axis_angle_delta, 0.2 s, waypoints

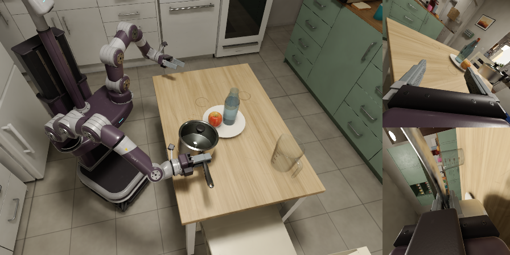R 713 25 146, 63 78 -5, -5 -2 -100, 18. L 232 526 104, 100 6 -8, 9 -89 44, 94. Camera 933 -468 1004, -33 54 -78, 85 53 1

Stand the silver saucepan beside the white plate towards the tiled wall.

right position: -4.3 3.2 0.4; rotation: 0.32 0.43 0.84 3.0; gripper: 0.0
left position: 0.0 0.0 0.0
